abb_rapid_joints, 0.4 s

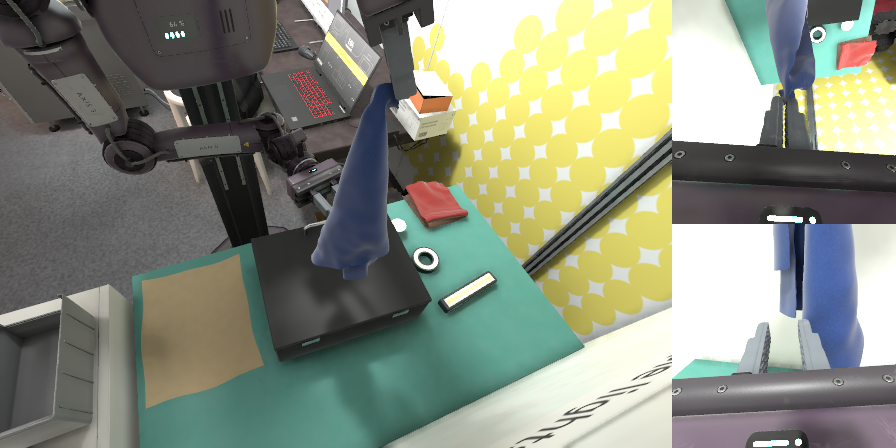R joints 5 -3 -80 88 71 -2 0, 429 136 359, 99 16 3, 16 -99 1, 27. L joints 157 -5 -142 83 -79 58 32, 508 134 671, 14 35 -93, -93 36 0, 2. Torso joints 940. Base. Camera 743 -65 848, -50 30 -82, 44 90 6
T_ROB_R: MoveAbsJ [4.6,-2.7,-80.2,87.5,70.8,-2.3,0.0], vmax, fine, tool0;
T_ROB_R: g_MoveTo 27.4;
T_ROB_L: MoveAbsJ [157.3,-5.0,-142.2,82.7,-78.6,57.8,31.8], vmax, fine, tool0;
T_ROB_L: g_MoveTo 2.3;
Set_torso [940.4];
Set_base [0.0,0.0,0.0];

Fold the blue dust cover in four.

T_ROB_R: MoveAbsJ [5.4,-3.9,-79.0,85.5,69.7,-2.2,1.4], vmax, fine, tool0;
T_ROB_L: MoveAbsJ [157.2,-5.0,-142.2,82.7,-78.6,57.8,31.8], vmax, fine, tool0;
T_ROB_L: g_MoveTo 0.0;
Set_base [-0.2,0.2,0.0];
